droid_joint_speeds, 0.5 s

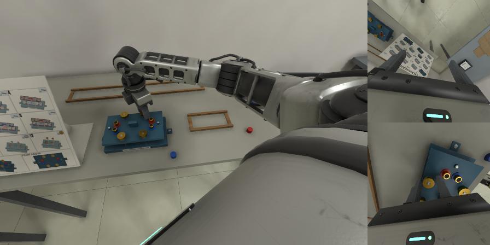R joints 61 28 -65 81 -117 95 135, 502 -148 898, 0 0 -100, -100 -3 0, 37. L joints -21 142 38 63 132 -113 10, 411 368 1353, 0 0 -100, 0 100 0, 110. Torso joints 464. Base. Head -36 52. Camera 101 -44 1330, 50 -36 -79, -59 -81 0

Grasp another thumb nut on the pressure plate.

[0.15, 0.02, 0.02, 0.11, 0.13, 0.16, -0.28, 0.67, 0.00, 0.00, 0.00, 0.00, 0.00, 0.00, 0.00, 0.00, 0.000, 0.000, 0.000, 0.000, 0.00, 0.00]
